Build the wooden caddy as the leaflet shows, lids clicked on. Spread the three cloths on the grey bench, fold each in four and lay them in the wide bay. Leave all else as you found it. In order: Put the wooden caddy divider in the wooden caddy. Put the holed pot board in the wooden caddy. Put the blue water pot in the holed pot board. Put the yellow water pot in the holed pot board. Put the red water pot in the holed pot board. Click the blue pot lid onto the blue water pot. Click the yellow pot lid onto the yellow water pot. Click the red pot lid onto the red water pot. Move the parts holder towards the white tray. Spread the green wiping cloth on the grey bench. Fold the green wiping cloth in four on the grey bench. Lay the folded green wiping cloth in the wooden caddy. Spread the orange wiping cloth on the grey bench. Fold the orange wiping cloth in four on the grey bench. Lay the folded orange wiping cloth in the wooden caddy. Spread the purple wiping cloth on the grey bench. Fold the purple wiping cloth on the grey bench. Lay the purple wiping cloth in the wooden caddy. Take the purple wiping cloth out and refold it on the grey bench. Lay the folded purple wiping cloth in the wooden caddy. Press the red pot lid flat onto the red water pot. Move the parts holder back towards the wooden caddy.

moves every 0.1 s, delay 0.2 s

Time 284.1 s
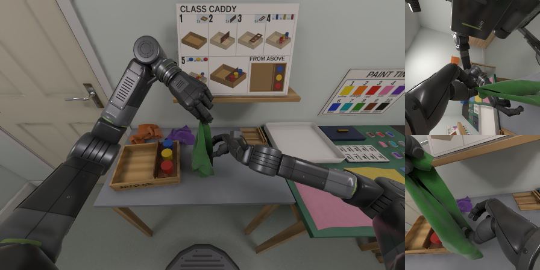C544 R505606341425565514518500598030t515524624i524569625m506569625r490540566l479539559e610587282 L501563334560580506463521590000t514461626i524452625m507452626r490457556l478458551e426575312 E500542

R501516500
R501516500
R500516499
R500513499
R500509499
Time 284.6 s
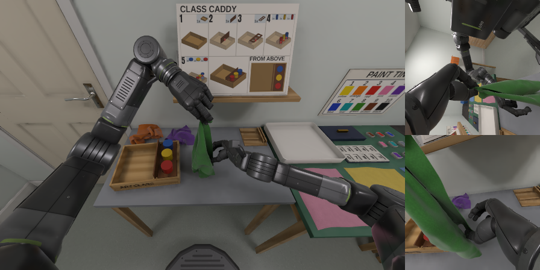C544 R506616341425565514518500598030t515524624i524569625m506569625r490540566l479539559e610592279 L501563334560580506463521590000t514461626i524452625m507452626r490457556l478458551e426575312 E500542

R500504499
hold
hold
hold
hold
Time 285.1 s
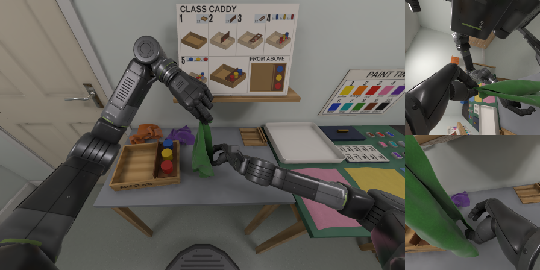C544 R506620341425565514518500598030t515524624i524569625m506569625r490540566l479539559e609594278 L501563334560580506463521590000t514461626i524452625m507452626r490457556l478458551e426575312 E500542

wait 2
R500500498t500504500i500496500m500496500
R501501497500499500500
R501501497i500496500m500496500
R501501497t500503500i500496500m500496500
Rt500503500i500496500m500496500
Rt500503500i500496500m500496500
Rt500503500i500496500m500496500
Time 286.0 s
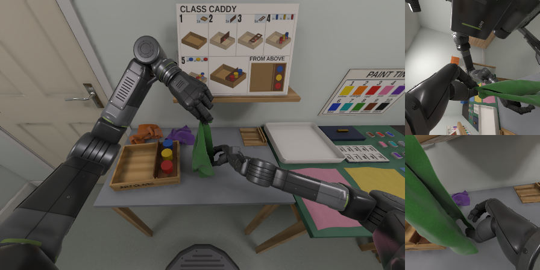C544 R507621340425565513518500598021t515528624i524564625m506564625r490540566l479539559e610594277 L501563334560580506463521590000t514461626i524452625m507452626r490457556l478458551e426575312 E500542

Rt500503500i500496500m500496500
Rt500503500i500496500m500496500
Rt500503500i500496500m500496500
Rt500503500i500496500m500496500
Rt500503500i500496500m500496500
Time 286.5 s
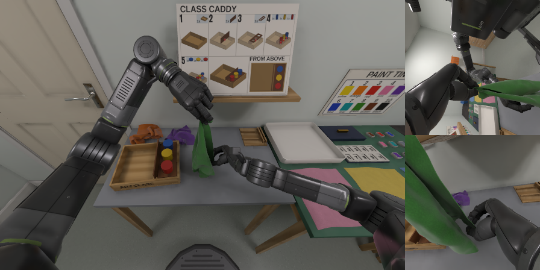C544 R507621340425565513518500598010t515533624i524558625m506558625r490540566l479539559e610594277 L501563334560580506463521590000t514461626i524452625m507452626r490457556l478458551e426575312 E500542

Rt500504500i500495500m500496500
Ri500495500m500496500
Rt499504500i500495499m500496500
Rt499504500i500495499m500495500
Rt500505500
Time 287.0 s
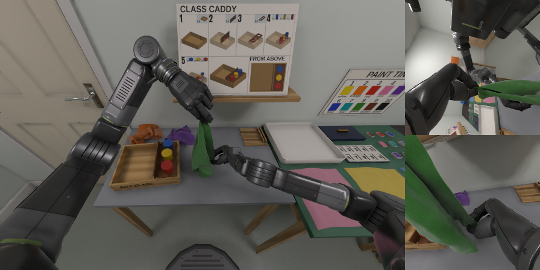C544 R507621340425565513518500598000t516538624i524551626m506552625r490540566l479539559e610594277 L501563334560580506463521590000t514461626i524452625m507452626r490457556l478458551e426575312 E500542

Rt500507499
Ri498498499m500496498
Rt501511496i498495498m499494496r500501498l500500498
Rt501514495i497494498m499492496r500500497
Rl500500497
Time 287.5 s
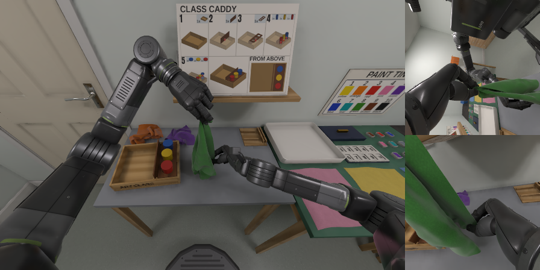C544 R507621340425565513518500598000t515538626i525549625m507550627r490540566l479539559e610594277 L501563334560580506463521590000t514461626i524452625m507452626r490457556l478458551e426575312 E500542

Ri498494498r500500497
Rr500500497l501501498
Rr500500497l501501498
Rr500500497l500500498
Rl500500498
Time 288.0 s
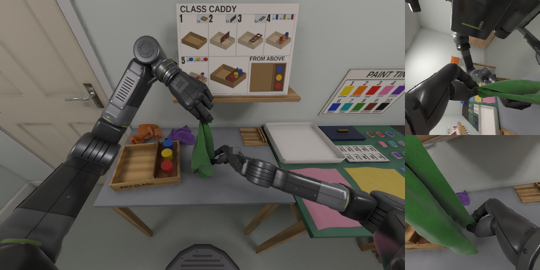C544 R507621340425565513518500598000t515538625i524549625m507549626r491540561l479540556e610594277 L501563334560580506463521590000t514461626i524452625m507452626r490457556l478458551e426575312 E500542

Rr499501497l500500498
Rl500501498
hold
Rr500501499l500501499
hold
Rr500502499
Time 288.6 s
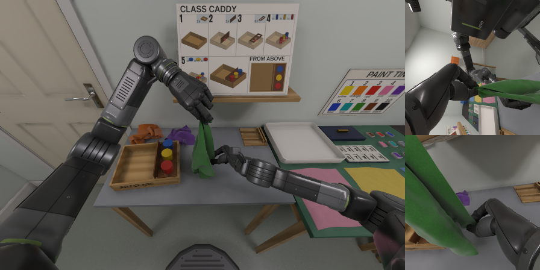C544 R507621340425565513518500598000t515538625i524548625m507549626r490541557l478541552e610594277 L501563334560580506463521590000t514461626i524452625m507452626r490457556l478458551e426575312 E500542

hold
hold
hold
hold
hold
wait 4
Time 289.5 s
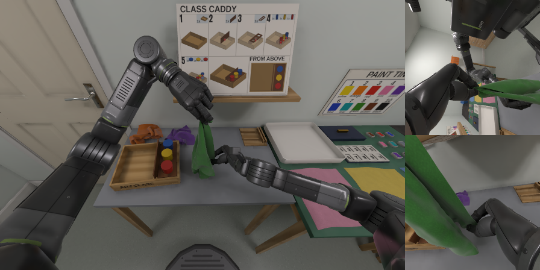C544 R507621340425565513518500598000t515538625i524548625m507549626r490543556l478542551e610594277 L501563334560580506463521590000t514461626i524452625m507452626r490457556l478458551e426575312 E500542

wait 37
R506500498500499499500 L499501498499498501500
R513500498501499498500 L499503498498496501500
R518499499502498497500 L499504498497494502500
R519498498502498496500 L500505498497493502500
R520497498501498496500 L500506498496492502500
R521497498501497495500 L499506498496492502500
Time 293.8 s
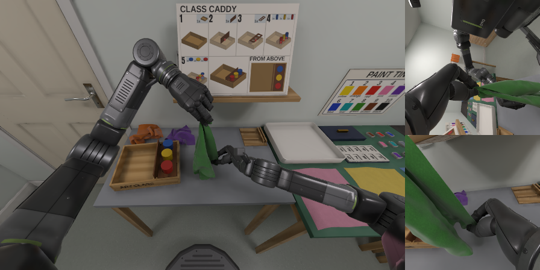C544 R510621340426566513517499599000t515538625i524548625m507549626r490543556l478542551e614591274 L501564334559580507459522588000t514461626i524452625m507452626r490457556l478458551e424577311 E500542

R523496498502497495500 L499506498496491502500
R524494497502497495500 L499507498495491502500
R524493497502497495500 L499508498495490502500
R524491498502497494500 L499508498495490502500
R523490497502497494500 L499508497495490502500
